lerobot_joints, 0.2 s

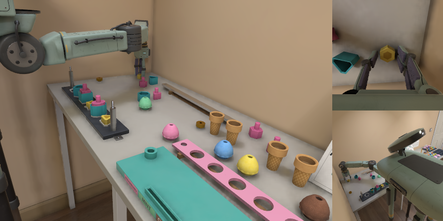R joints -1 94 -90 58 -87 92 -115, 802 330 28, 0 -1 -100, 11 99 -1, 51. Torso joints 618. Base. Camera 176 -767 370, 55 73 -41, 82 -57 6
{"j1.pos": -1.1, "j2.pos": 93.8, "j3.pos": -90.1, "j4.pos": 57.6, "j5.pos": -87.1, "j6.pos": 92.2, "j7.pos": -114.8, "grip.pos": 42, "t1.pos": 617.6, "forward.pos": 0.0, "left.pos": 0.0, "turn_left.pos": 0.0}

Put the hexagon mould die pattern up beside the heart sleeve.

{"j1.pos": -1.1, "j2.pos": 93.7, "j3.pos": -90.1, "j4.pos": 57.5, "j5.pos": -87.1, "j6.pos": 92.1, "j7.pos": -114.8, "grip.pos": 9, "t1.pos": 617.6, "forward.pos": 0.0, "left.pos": 0.0, "turn_left.pos": 0.0}
